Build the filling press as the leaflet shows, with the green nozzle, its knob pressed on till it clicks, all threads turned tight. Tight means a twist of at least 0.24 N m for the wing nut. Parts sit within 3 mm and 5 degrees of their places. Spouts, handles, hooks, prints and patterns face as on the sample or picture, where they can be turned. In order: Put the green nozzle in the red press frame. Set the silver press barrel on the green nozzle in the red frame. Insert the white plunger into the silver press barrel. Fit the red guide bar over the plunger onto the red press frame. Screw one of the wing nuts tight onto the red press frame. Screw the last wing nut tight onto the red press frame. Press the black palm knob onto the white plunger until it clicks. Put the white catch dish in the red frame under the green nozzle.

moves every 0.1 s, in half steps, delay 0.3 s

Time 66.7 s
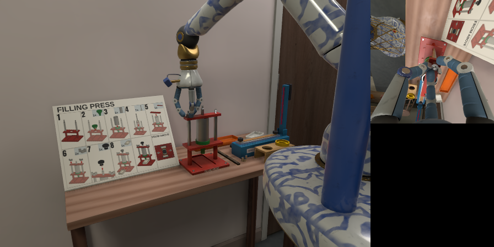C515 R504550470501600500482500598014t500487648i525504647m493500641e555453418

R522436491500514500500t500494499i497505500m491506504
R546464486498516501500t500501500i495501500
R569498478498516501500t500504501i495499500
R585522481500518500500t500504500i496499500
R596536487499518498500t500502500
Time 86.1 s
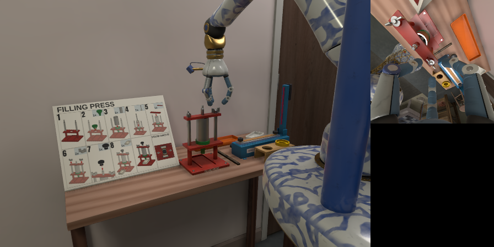C515 R527541484501600499564500576045t500469647i527515647m473515647e563448418

R510564572494494496500
R524572570494494496500
R536574563495494498500
R553572550496496500500
R561572540496496500500
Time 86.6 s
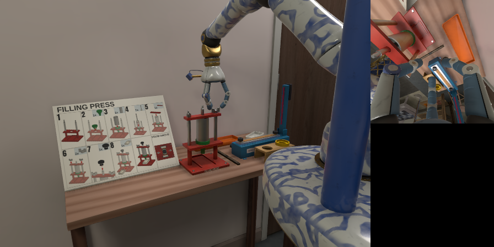C515 R528551500504600493561503580045t500469647i526515647m473515647e558460432

R564568530497494497500
R563564522497494497500
R545552514497496499500
R525544507497498499500
R511538500
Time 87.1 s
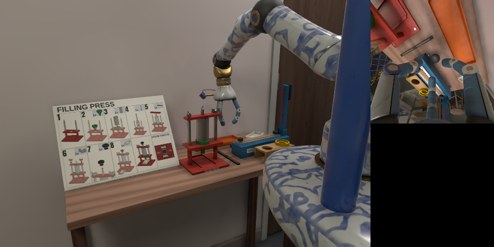C515 R544571512507599488557506582045t500469647i526515647m473515647e561475447

R505532496
R503518497
R499504498
hold
hold
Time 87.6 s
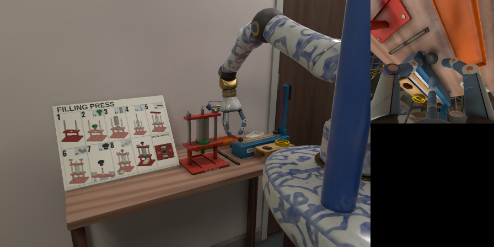C515 R549582512507599486555508583045t500469647i526515647m473515647e563482452

R500512500
R501526497
R503534497
R502538495
R502534495
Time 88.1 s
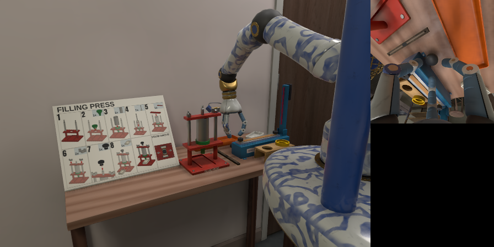C515 R549584512507599486556507583045t500469647i526515647m473515647e562482452

R502526495
R503520497
R502514499
R500508500
R500502500
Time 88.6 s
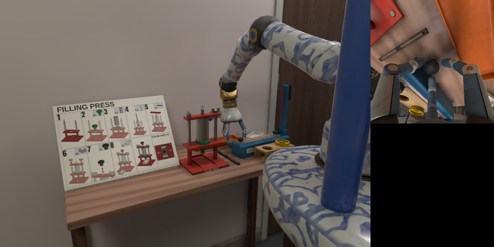C515 R549593511507599486556507583045t500469647i526515647m473515647e562486454

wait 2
Rt500505500i496497500m505497500
hold
Rt500505500i496497500m505497500
Rt500505500i495498500m505497500
Rt500501500i495498500m501500500
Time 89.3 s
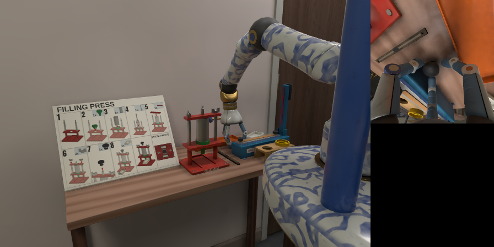C515 R549595511507599486556507583041t500472647i525514647m475514647e562487454

Ri495498500
Rt500507497i494496497m508495496
Rt500519492i481489489m523486488
Rt500525488i473484482m530482481
Ri474485483
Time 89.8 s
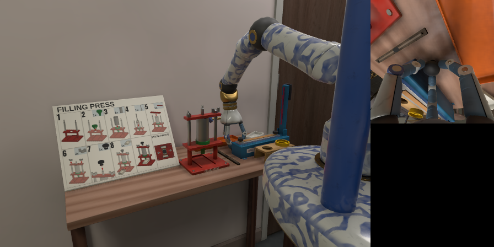C515 R549595511507599486556507583033t500475647i520512647m478513647e562487454

R498488501m528483482
R494468502t500522489
R483454500
R467446494
R451438485
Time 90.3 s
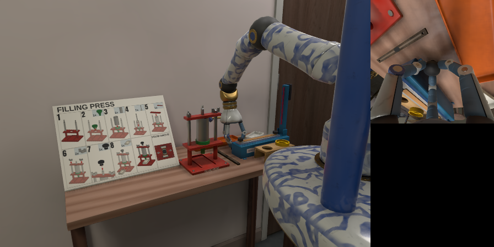C515 R549593511507599486556507583029t500478646i519510646m480512646e562487454

R440430479
R436424476
R437422474t500524488i472485482m529481481
R442420468
R446420462t500526486i469483478m532479477
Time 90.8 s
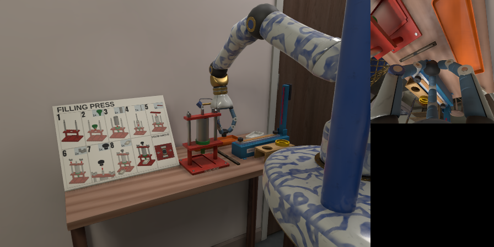C515 R537576508507599487555507583029t500478646i519510646m480512646e558479448

R452420457t500529483i466481474m535477473
R460420449t500530482i465481472m536476471
R466420443i465481473
R473422440
R479428437
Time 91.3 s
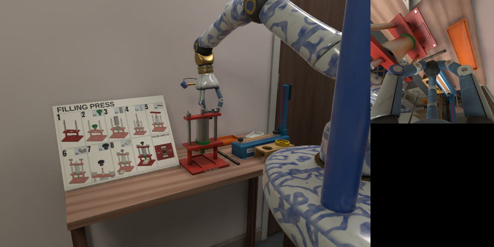C515 R522554497507599487555507583028t500478646i518511646m480512646e554469438

R484434440
R489450446
R492474460
R495498476t500527485i468482476m534478474
R496518491t500522489i474485483m528481481
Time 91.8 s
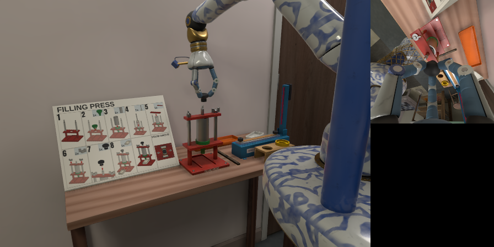C515 R516534480507599487555507583028t500478646i518511646m480512646e556456424

R499520498t500521490i475486484m528481482
hold
R500502500
hold
hold
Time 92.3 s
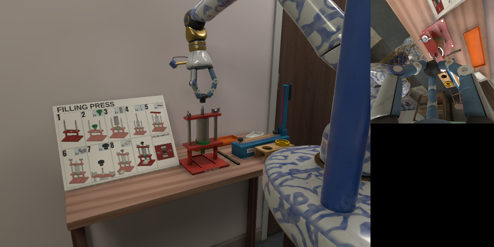C515 R515535476508599486555507583028t500478646i518511646m480512646e557453421

R503506501503500501500t500524488i472485482m530480480
R502510504503500503500t500524487i472485481m531480479
R499510503503500503500
R501512502e493500494
R500512500
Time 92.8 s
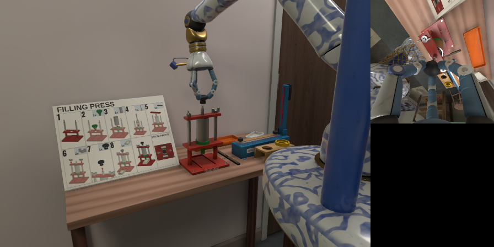C515 R515536476507599487555507583028t500478646i518511646m480512646e557453421

R500512500
hold
hold
hold
R500508500
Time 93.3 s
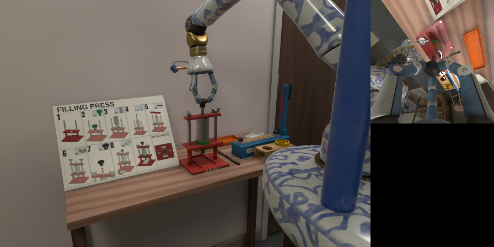C515 R515539477506599488555507583028t500478646i518511646m480512646e556454420

R500516500
R500520500
R502524499t499527485i468482477m534478474
R502532499500500500500t500531482i466479472m538478470
R500536500t500533479i463478468m541477466
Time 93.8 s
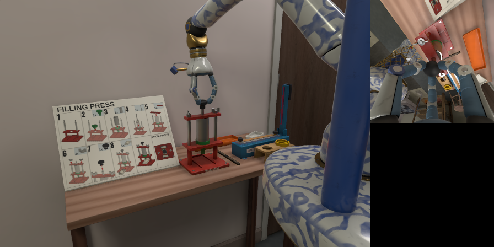C515 R514541477506599489555506583028t500478646i518511645m480512646e555454421

R500536500i463478469m541477467
R500534500t500533480
R502522499
R502508499
R500496500
R500484500
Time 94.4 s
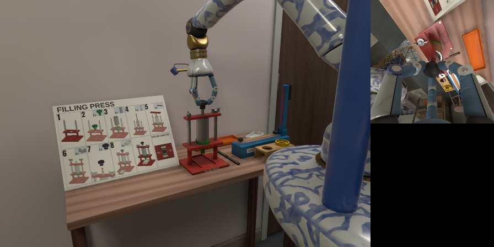C515 R514541477505599489555506583028t500478645i517510644m480511645e555454421

R501474497t500531482i465480472m538478470
R501470497t500528485i467482476m535479475
R500482500t500524488i472484481m531482480
hold
Rt500528485i468482477m534480475
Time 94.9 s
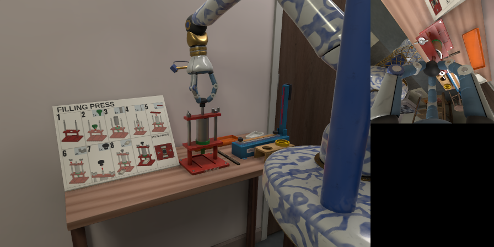C515 R515538476506599489555506583028t500478645i518510645m480512646e556453420

Rt500531482i465481472m538478471
R500502500t500534479i462479468m540476466
R500512500
R500522500t500533480
R500524500
R500518500
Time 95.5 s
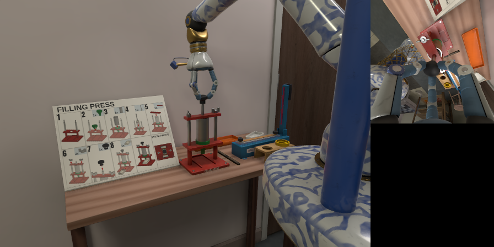C515 R515537476506599489555506583028t500478645i518510645m480512646e556453420

R502508499
hold
R500502500
hold
R500504500t500526486i470483478m533481477
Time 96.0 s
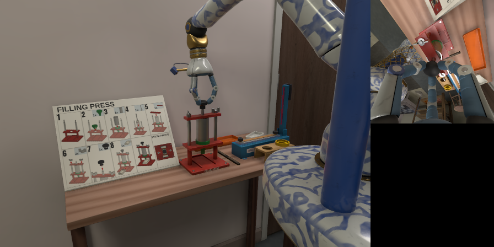C515 R515541476506599489555506583028t500478645i518510645m480512646e556454420

R501504502500498500500t500509497i488493495m512493495
R501502502500496500500t500499500i500500501m500500501
R500502500500498500500t500499500i501500500m499501500
R500500500500502500500t500499500i501501500m499501500
R500482500t500499499i502501499m499501499
R503462501t500496500i505503500m496502500
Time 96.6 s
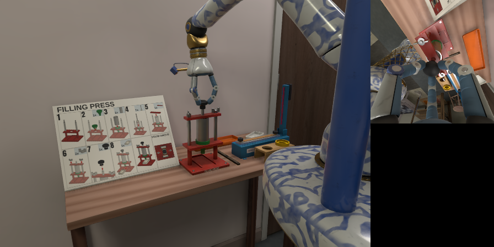C515 R514541477506599489554506584032t500475646i519511646m478512647e556454420

R509454507500502500500t500495500i506504500m496503500
R518460518502502499500t500496501i505503501m497502500
R534484536503502501500i503502501
R550510553503504503500t500499501
R560532562504504500500
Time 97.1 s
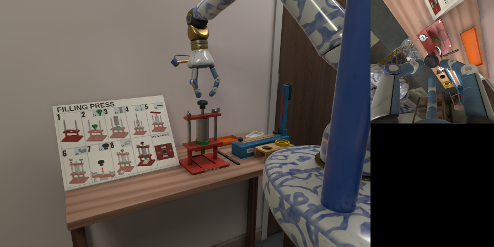C515 R516533478505599489556506583042t500471646i524514646m474515646e557452420

R562544563504502500500t500499500i501500500
R562550561503502503500
R562552561503504503500
R560554562504502500500
R558554563504502500500
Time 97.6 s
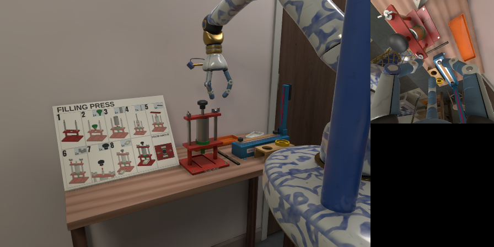C515 R530539493504600492558504582045t500469647i526515647m474515646e561454426

R560556562504502500500
R560556562505502502500
R559554560505504502500
R559554560
R560556562504502500500
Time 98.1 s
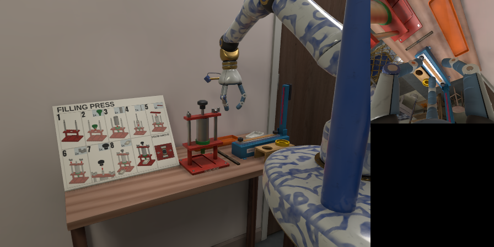C515 R547555511503600495560503580045t500469646i527515647m474515646e564463439

R560556562505502502500
R559554560505502502500
R556554559504502500500
R549548551504502500500
R537540539
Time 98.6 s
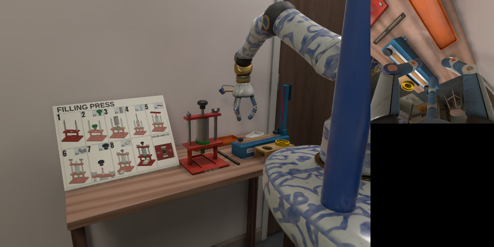C515 R566572530501600498562501579045t500469646i527515647m474515646e573481455

R520536522503502501500
R506534509
R501520502
hold
hold
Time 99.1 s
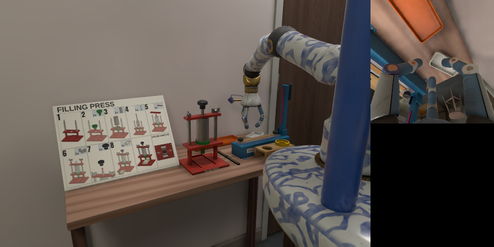C515 R574583539500600499563500577045t500469646i527515647m474515646e578493462

hold
R502504499t500505500i495497500m504498500
R503508501t500511500i490495500m509495500
R503510501t500512500i490494500m510494500
R503510501t500512500i489494500m510494500
R503510501t500504499i495497498m505497498
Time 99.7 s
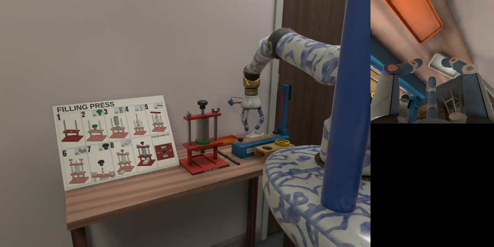C515 R574585539500600500563500577044t500470646i526515647m474515646e578495462

R501508502t500514493i481489489m518490490
R501508502t500503500i498499500m503498500
R503510501t500509497i489494495m510494495
R503510501t500494504i506504505m494504505
R503512501500502500500t500503499i496498498m504498498
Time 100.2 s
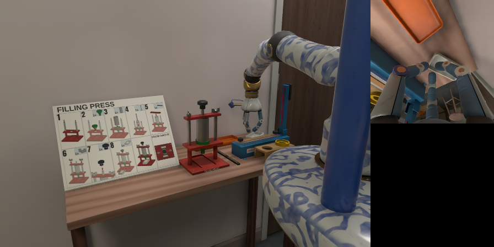C515 R575587539500600500563500577011t500486645i511506644m488507644e579497463

R500522500t500512493i485491489m516491490
R500532500t500498501i504502502m497502502
R500530500
R500524500
R500512500
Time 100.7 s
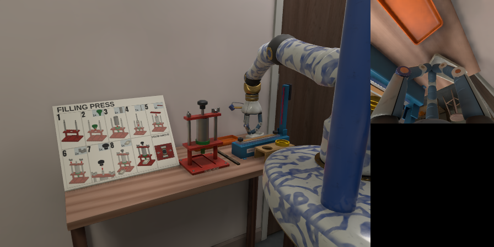C515 R575591540500600500564500577000t500492644i506503643m494503643e579500464

hold
Ri502501501
Rm498501501
Rt500502500i500500501m500499501
Rt500504500i497499501m503498501
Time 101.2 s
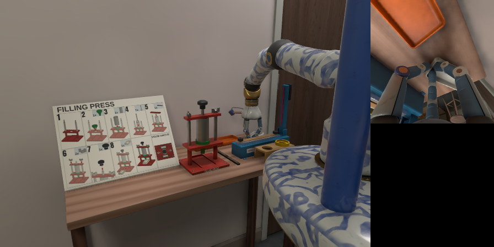C515 R575596540500600500564500577009t500487646i511506646m489506646e579503465

Ri497498501
Rt500500501i496498500m504497500
Rt500499500i495497500m501499500
Rt500503499i496497498m504498498
Rt500511495i490494493m510494493
Rt500516492i483490487m518490487
R500496500t500516491i481489486m520488486
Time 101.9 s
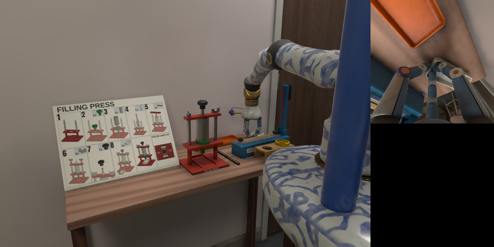C515 R575597540500600500564500577004t500488647i506504647m492505647e579503465

R500478500
R499456498t500515491
R498436490500496500500
R497424476500492500500
R493428447500484500500
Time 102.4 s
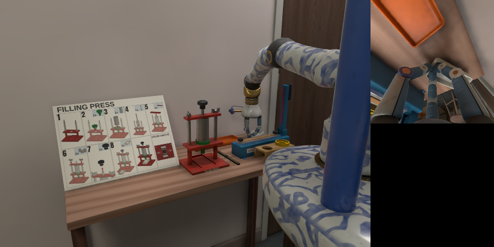C515 R575592540500600500564500577000t500491646i505504646m494504646e579500464

R489442420500476500500
R484462403498470501500
R483480395497468499500
R480488392497468499500
R476488393498466501500
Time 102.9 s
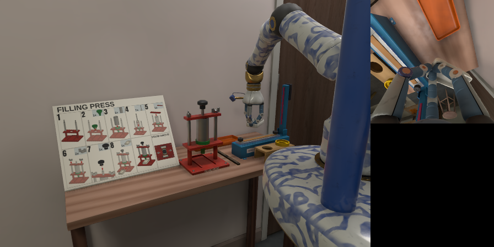C515 R573576526500600501552499586000t500491646i505504646m494504646e577478455

R470490395498466501500
R466490395497466499500
R459490398497466499500
R456490401497468499500
R452490403497468499500
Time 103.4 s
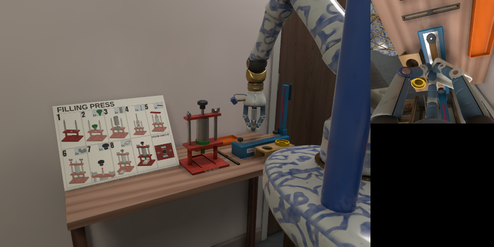C515 R566573496500600501522499598000t500491646i505504646m494504646e576457438

R446490405498466501500
R443490407498466501500
R440492410498468501500
R435494414498468501500
R433498419498468501500
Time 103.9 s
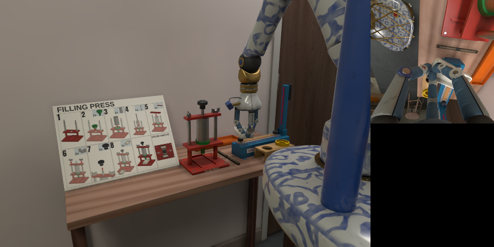C515 R553570469500600501490499600000t500491646i505504646m494504646e575446422

R437520424497470499500
R446544436498474501500
R463568457498482501500
R481580475500490500500
R492568490
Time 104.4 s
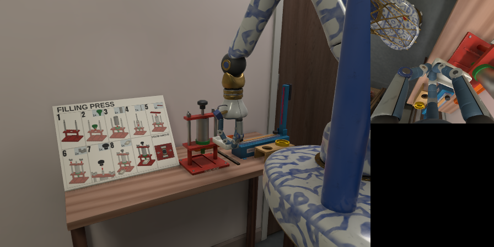C515 R535572446500600500461500592000t500491646i505504646m494504646e570443412

R499546498
R501524502
hold
hold
R502498499
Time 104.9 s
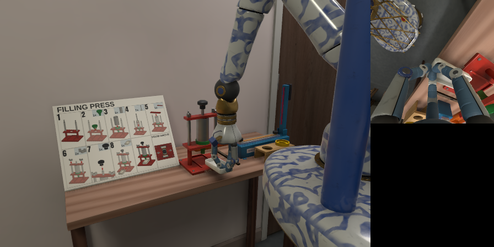C515 R532589442500600500455500589000t500491646i505504646m494504646e557452419

R500500500
R498510505502500499500
R494518511506500498500
R489516520506500498500
R485510528
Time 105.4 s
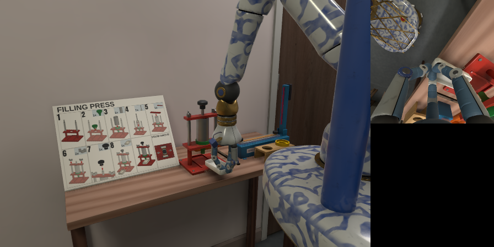C515 R531590442500600500455500589000t500491646i505504646m494504646e557453420

R484506535503500501500
R482502535
R482500535
R485500536
R485500532
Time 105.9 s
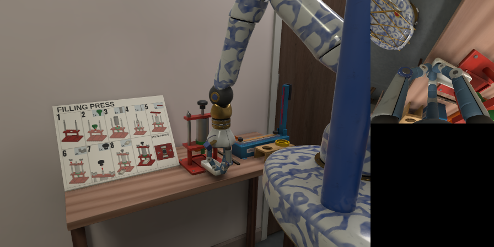C515 R527594450501600504455497589000t500491646i505504646m494504646e552458423

R487500527
R493500516
hold
hold
R498498501t500511494i486491490m514491490
